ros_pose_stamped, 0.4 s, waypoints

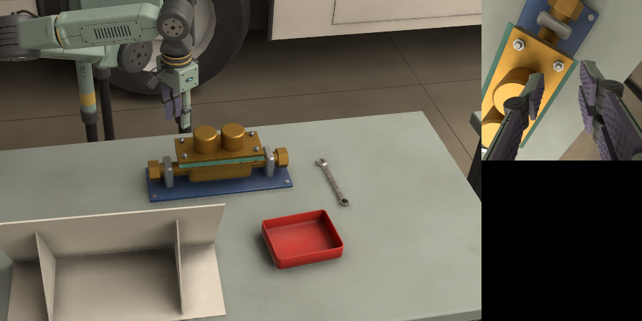R 538 156 175, -1 0 -100, -77 -64 0, 34. Base. Camera 1814 242 1130, -76 3 -65, 2 100 3
pose: {position: {x: 0.5383, y: 0.1559, z: 0.1755}, orientation: {x: 0.905, y: -0.426, z: -0.004, w: 0.001}}
gripper: {position: 0.0342}
base: {forward: 0.0000, left: 0.0000, turn_left: 0.000}

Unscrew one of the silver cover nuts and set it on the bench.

pose: {position: {x: 0.5405, y: 0.1593, z: 0.1193}, orientation: {x: 0.905, y: -0.426, z: -0.003, w: 0.001}}
gripper: {position: 0.0213}
base: {forward: -0.0001, left: -0.0002, turn_left: 0.000}
